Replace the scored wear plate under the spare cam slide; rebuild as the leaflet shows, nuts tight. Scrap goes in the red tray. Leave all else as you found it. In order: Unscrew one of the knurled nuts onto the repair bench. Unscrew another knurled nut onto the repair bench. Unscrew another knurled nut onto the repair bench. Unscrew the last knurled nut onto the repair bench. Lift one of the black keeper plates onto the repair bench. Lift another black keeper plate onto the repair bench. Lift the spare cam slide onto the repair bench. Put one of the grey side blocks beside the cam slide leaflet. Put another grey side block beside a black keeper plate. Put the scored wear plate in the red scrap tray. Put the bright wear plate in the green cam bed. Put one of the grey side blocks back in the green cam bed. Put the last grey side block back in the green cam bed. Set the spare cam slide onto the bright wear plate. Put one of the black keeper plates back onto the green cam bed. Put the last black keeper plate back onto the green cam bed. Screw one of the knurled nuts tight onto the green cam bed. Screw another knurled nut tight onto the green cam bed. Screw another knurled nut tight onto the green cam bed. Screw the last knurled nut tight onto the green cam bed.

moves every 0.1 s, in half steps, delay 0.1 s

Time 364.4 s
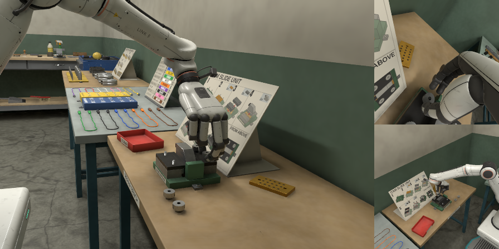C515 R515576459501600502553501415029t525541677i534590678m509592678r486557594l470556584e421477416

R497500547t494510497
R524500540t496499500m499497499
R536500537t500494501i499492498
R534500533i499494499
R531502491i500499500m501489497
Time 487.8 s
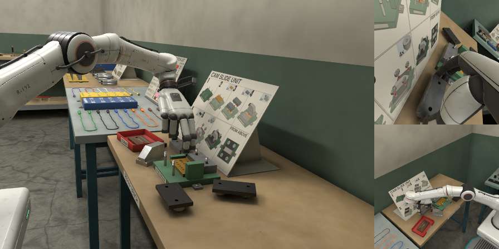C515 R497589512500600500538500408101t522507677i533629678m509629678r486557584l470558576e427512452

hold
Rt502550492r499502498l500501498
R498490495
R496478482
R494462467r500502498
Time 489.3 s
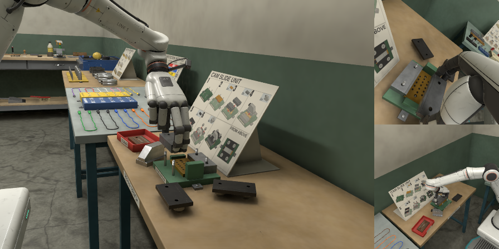C515 R491572470501600502539502408101t521507677i533629678m509629678r486561579l469559572e413475419

R495498463498502501500
R496508482
hold
R498496496
hold
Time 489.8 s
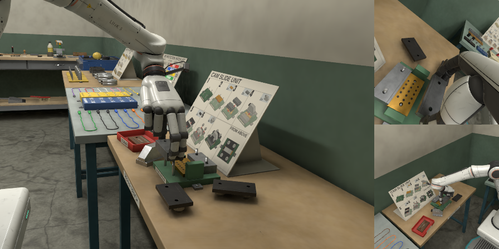C515 R490573461500600502538501408101t521507677i533629678m509629678r486561579l469559572e411472414

hold
R500496500
R503498501499502498500
hold
hold
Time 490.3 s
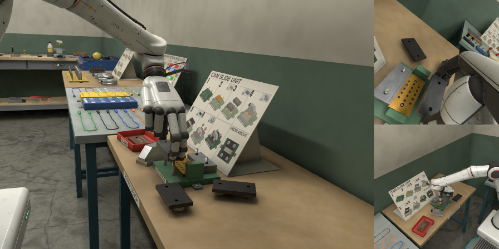C515 R490574462501600501537500407101t521507677i533629678m509629678r486561579l469559572e411473415

Rt501550493i499475499
hold
R499494498
R497498499
R497502497
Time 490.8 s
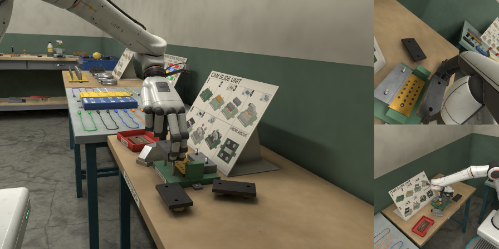C515 R490574461501600501537500407101t520507677i534629678m509629678r486561579l469559572e411472415

R497504497
R499502498
R499500498
Rt504550493
hold
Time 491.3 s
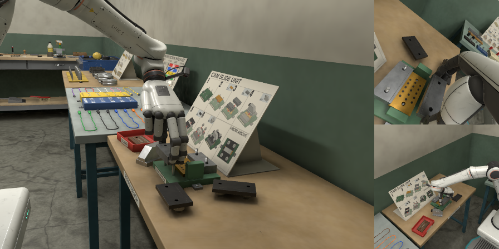C515 R490577462501600501537500407101t520507677i534629678m509629678r486561579l469559572e412473415

hold
R498502496
R498514496
R499522498
R499522498
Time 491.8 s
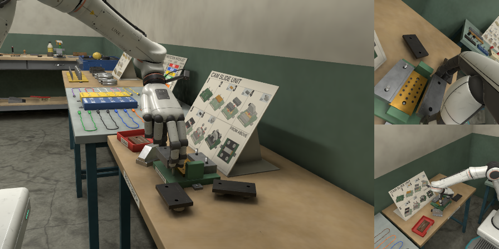C515 R490580462501600501537500407101t521507677i534629678m509629678r486561579l469559572e413474416

R496520495
R494520496
R497514497
R497508497
hold
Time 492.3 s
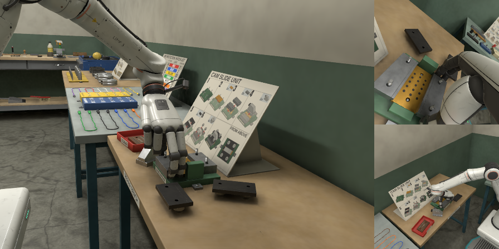C515 R490586462501600501537500407101t521507677i534629678m509629678r486561579l469559572e414475418

hold
R498502496t502538497i499481501m499480498
Rt500513501i499494501m500493500
R497500497t500499500i500501500m500501500
Rt500499500i500501500m500501500
Rt500499500i500502500m500502500
R498498496t500499500i500502500m500502500
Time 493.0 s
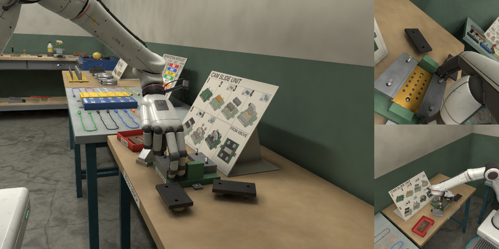C515 R489587461501600501537500407107t521504677i534632678m509632678r486561579l469559572e414475418

R499490498t500494500i500505500m500505500r500499502l500499502
R499482498t500492500i500506500m500507500
R498476496t500495500i500503500m500504500r500497508l501497507
R498476496i499499500m499499500r500498506l501498505
Rl502497505
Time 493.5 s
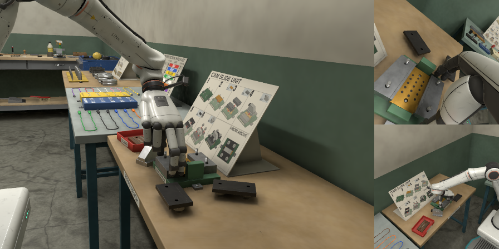C515 R489582461501600501537500407119t521496677i534637678m509638678r486558586l469556578e413474417

Rr500500503l501498504
hold
R499498498r500500503l500500502
R499496498t500501500i500498500m500497500r500499505l500501503
R499488498t500507500i500493500m500492500
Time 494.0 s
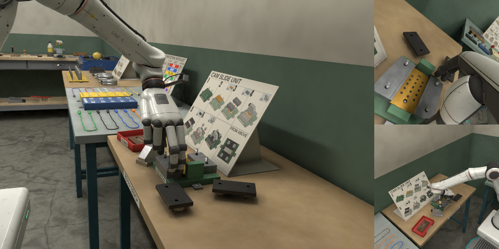C515 R489582461501600501537500407117t521497677i533635678m509635678r486557591l470554583e413474417

R499478498t500511500i500489500m500488500
R499474498t500510500i500489500m500488500
R498474496t500510500i500489500m500488500
R498474496t500510500i500489500m500488500
R499472498t500509500i500489500m500488500
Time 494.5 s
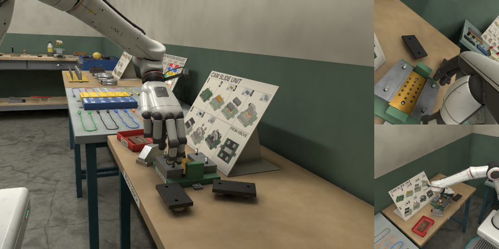C515 R489576461501600501537500407082t522513677i533617678m509616678r486557594l470555585e411473415

R500476500500498500500t500509500i500489500m500488500
R497480503500496500500t500509500i500488500m500488500
R494488507500494500500t500510500i500489500m500495500
R492494512500492500500t500510500i500494500m500496500
R490498517500490500500t500500499i500499500
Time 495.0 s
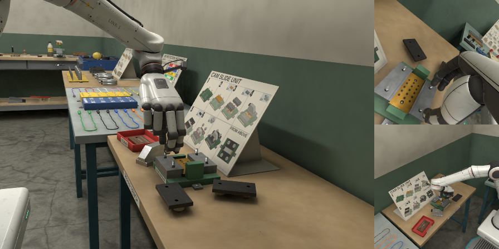C515 R488572463501600501541500409051t522528677i533600678m508602678r486557594l470555585e410472414

R487498521500488500500t500505499i500495499m500494499r500500498l501501499
R484498524500486500500t500502500i500499500m500499500r500501500l501500500
R484498529500484500500t500504500
R483500531500484500500t500503500i500499500m501500500
R483500531501482502500i500501500m500501500
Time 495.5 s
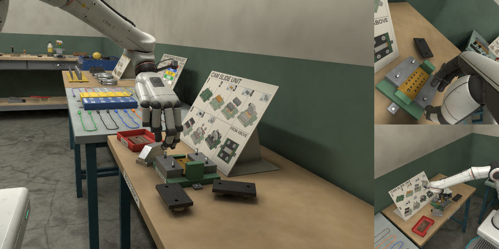C515 R485572471501600500553499415045t522532676i533598678m509599678r486558594l470555584e408472416

R481498532501482502500
R483498531502482499500m500501500r500499500
R481500532502482499500
R483500531500482500500
R483500531500484500500
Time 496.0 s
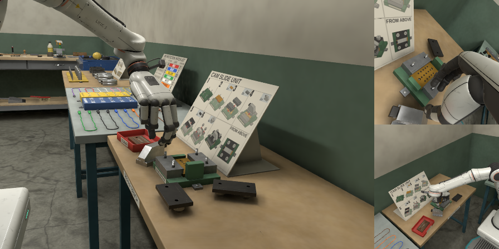C515 R480572480500600500566500425045t522534676i533599678m509599678r486557594l470555585e406472417

R483500531503484501500
R484502529503484501500
R486504522500486500500
R488506518500488500500
R490506517502490499500
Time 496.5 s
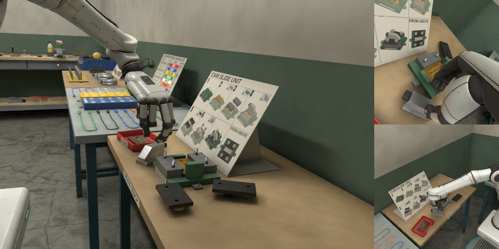C515 R476574489500600499577499436045t522534676i533599678m509599678r486557594l470555585e404473420

R494510511
R497514503501498502500
R499514498
R499512498
R499508498
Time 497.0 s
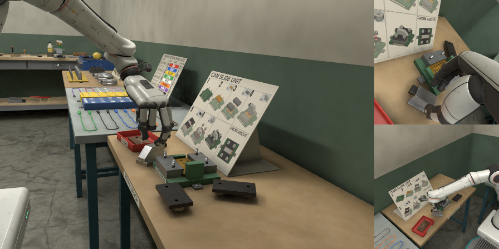C515 R475577491500600500578500438045t522534676i533599678m509599678r486557594l470555585e405474421

hold
hold
hold
R498510496502498499500
R498524496
R499530498
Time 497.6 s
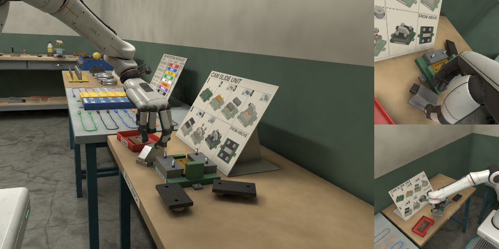C515 R475580491500600500579500439045t522534676i533599678m509599678r486557594l470555585e405474422

R499528498
R499516498
hold
hold
Rt500502500i500497500m500497500
Rt500504500i500495500m500495500
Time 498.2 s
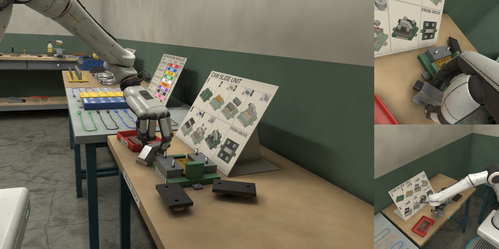C515 R475585491500600500579500439045t522534676i533599678m509599678r486557594l470555585e405475423

Ri500494500m500495500
Rt499504500i500494500m500495500
Rt499503500i500494500m500495500
Rt500503500i500494500m500495500
Rt500504500i500499500m500500499
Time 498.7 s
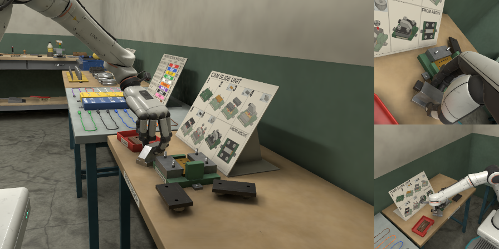C515 R475585491500600500579500439032t521539676i533592678m509592678r486557594l470555585e405475423

Rt500504500m500501499
Rt500504500m500501500
Rt501507498i499493498m500495499r500500499
Rt502523492i498483495m499486495r500501496l500501497
Rt504539484i497475491m499479491r500500496l501500496
Rt505543481i496474490m499478490r500500496l501501496
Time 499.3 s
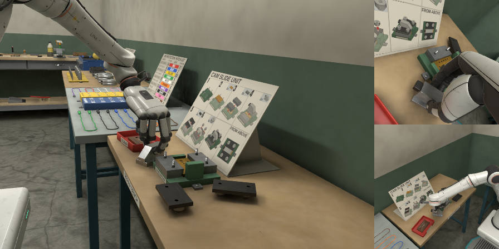C515 R475585491500600500579500439024t522544676i534589678m509590677r486557591l470556583e405475423

R499492498t505543481r500500496l501501496
R499486498r499500496
R499478498r499501496l500501497
R499470498r500501496l500501497
R499472498
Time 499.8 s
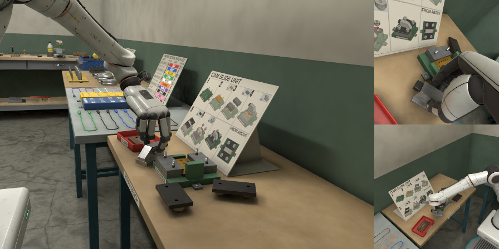C515 R475584491500600500579500439023t522545676i533589678m509590677r486557586l470557577e405474423

R499476498m498478490r500501496l500501497
hold
hold
R503474492500494500500r499502498l500501499
R511454486500486500500
